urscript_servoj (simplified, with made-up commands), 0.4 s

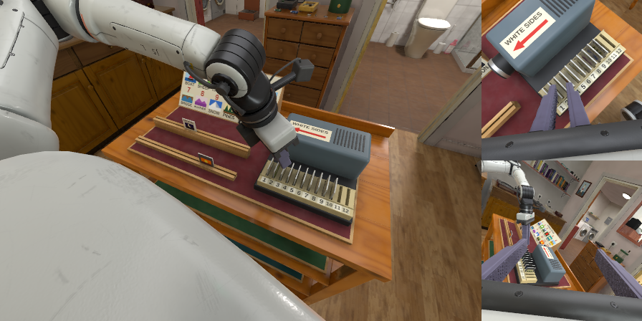R joints 25 33 35 122 -66 93 -45, 379 -229 356, 37 93 -7, 86 -31 41, 128. L joints 120 56 -114 133 -99 64 56, 427 166 127, 40 -18 -90, -40 -92 0, 18. Torso joints 279. Base. Head 39 49. Camera 131 49 465, 51 41 -75, 63 -78 0
right: servoj([0.4295, 0.5764, 0.6097, 2.1362, -1.1489, 1.6160, -0.7832])
right: rq_move(0)
left: servoj([2.0881, 0.9790, -1.9976, 2.3291, -1.7316, 1.1094, 0.9786])
left: rq_move(219)
set_torso([0.279])
set_base([0.000, 0.000, 0.0000])
set_head([0.6763, 0.8496])

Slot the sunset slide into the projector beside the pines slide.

right: servoj([0.4298, 0.5773, 0.6093, 2.1371, -1.1499, 1.6156, -0.7823])
left: servoj([2.1069, 1.4118, -2.0034, 2.3336, -1.5324, 1.1234, 0.1945])
set_base([0.000, 0.000, 0.0002])
set_head([0.6749, 0.8496])
